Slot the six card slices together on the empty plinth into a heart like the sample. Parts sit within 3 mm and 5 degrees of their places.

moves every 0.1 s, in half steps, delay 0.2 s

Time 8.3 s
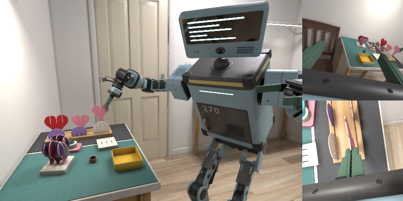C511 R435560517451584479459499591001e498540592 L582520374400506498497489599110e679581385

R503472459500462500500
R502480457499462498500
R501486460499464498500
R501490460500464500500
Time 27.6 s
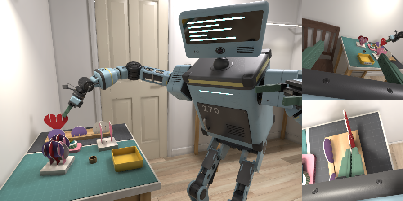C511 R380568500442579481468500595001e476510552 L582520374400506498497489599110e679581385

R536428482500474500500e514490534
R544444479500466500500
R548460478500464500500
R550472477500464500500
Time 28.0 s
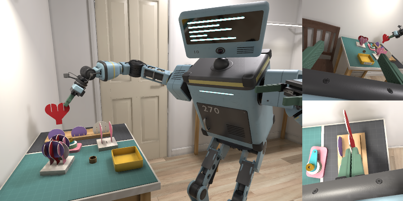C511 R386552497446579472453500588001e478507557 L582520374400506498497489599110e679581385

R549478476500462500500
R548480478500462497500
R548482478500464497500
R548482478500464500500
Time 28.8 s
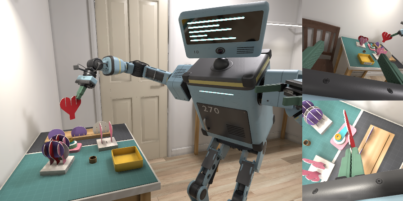C511 R408542488469580448414499551001e482508567 L582520374400506498497489599110e679581385

R552482481500462500500
R552482481500464500500
R551482482499464498500
R551486482499464498500
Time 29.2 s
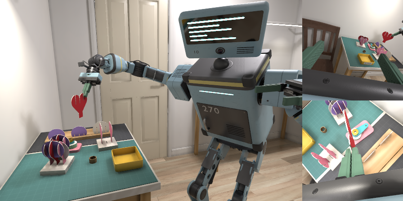C511 R419538484484579441403499525001e483509568 L582520374400506498497489599110e679581385

R551490482500464500500
R551494482502464499500
R551500482502464499500e493506490
R552514483500464500500e493510493
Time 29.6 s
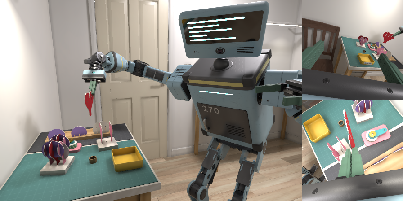C511 R430535480501579439400499498001e483508568 L582520374400506498497489599110e679581385

R550532485500464500500
R544554486499468498500
R532580490499476498500
R517600496500486500500
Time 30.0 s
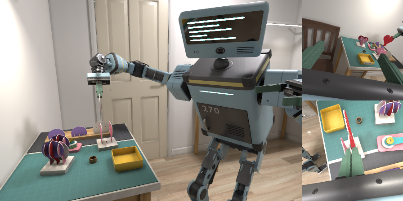C511 R441540476517580442404499472001e481509566 L582520374400506498497489599110e679581385

R507604500
R501588502
R501566502
R500538500
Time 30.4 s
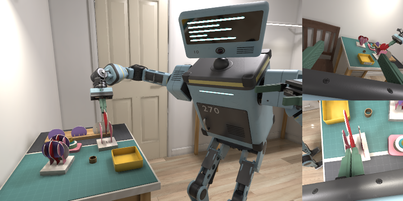C511 R444561475522580444407500463001e480514567 L582520374400506498497489599110e679581385

R500516500
hold
hold
hold
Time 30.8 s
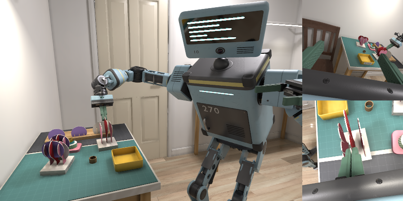C511 R444568475522580444407500463001e480517567 L582520374400506498497489599110e679581385

hold
R498500501
R497502502
hold
R500504500
R500504500
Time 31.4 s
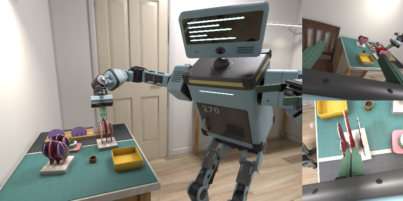C511 R444568475522580444407500463001e480517567 L582520374400506498497489599110e679581385

R500506500
R500510500
R500512500
R500514500500502497500
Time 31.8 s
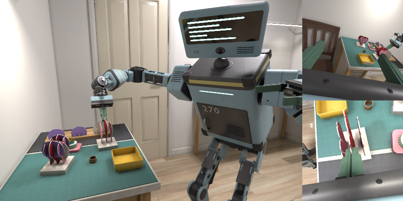C511 R444569475522580443407500463001e480517567 L582520374400506498497489599110e679581385

R498512501
hold
R500502500
hold
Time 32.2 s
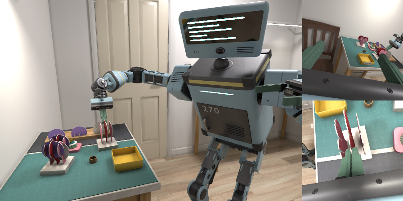C511 R444572475523579443407501464001e479518566 L582520374400506498497489599110e679581385

hold
R500500500500500500517
hold
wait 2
R498490501
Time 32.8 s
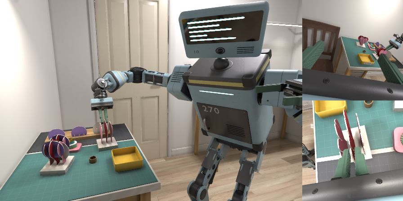C511 R444572476522579443407501464017e480518566 L582520374400506498497489599110e679581385

R498472504500502500500
R497462509502512499500
R499468516502524499500
R498478518502534499500
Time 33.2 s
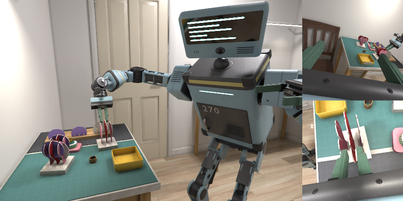C511 R443569476522579443406501465018e480517567 L582520374400506498497489599110e679581385

R498488518504536499500
R498494518504536499500
R500500517503538498500
R500502517503538498500
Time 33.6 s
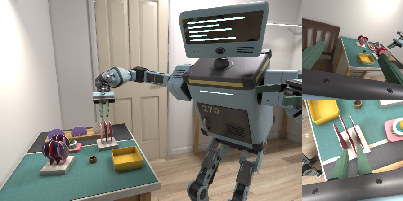C511 R443564480510580441401502486018e484518574 L582520374400506498497489599110e679581385

R498502518503536498500
R498502518503538498500
R498504518504538499500
R498504518504538499500
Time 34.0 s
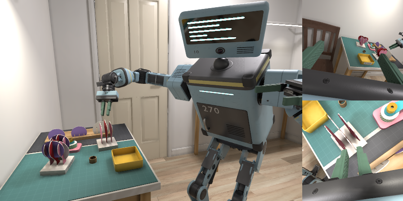C511 R443564484494582443401503514018e487522580 L582520374400506498497489599110e679581385

R500504517503538498500
R501504519503536498500
R499504520503536498500
R499504520503538498500
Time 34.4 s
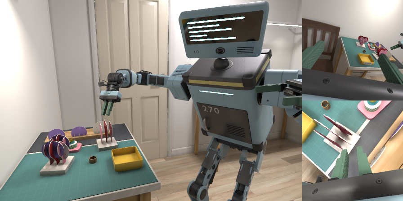C511 R442565487479583449409503542018e490526584 L582520374400506498497489599110e679581385

R499504520506538498500
R502504520506538498500
R502504520503538498500
R500506522503538498500
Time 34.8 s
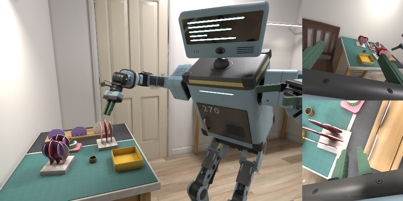C511 R442566491469585457422503563018e491528585 L582520374400506498497489599110e679581385

R500508522503536498500
R502512520504536499500
R502518520504536499500
R503524518503532498500
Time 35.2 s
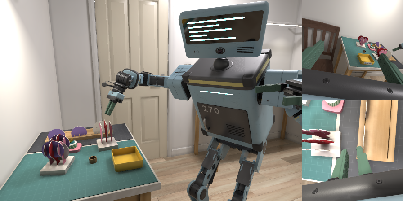C511 R443567497459587472445502584018e490527585 L582520374400506498497489599110e679581385

R502528513502522499500
R500524507502512499500
R500512503
hold
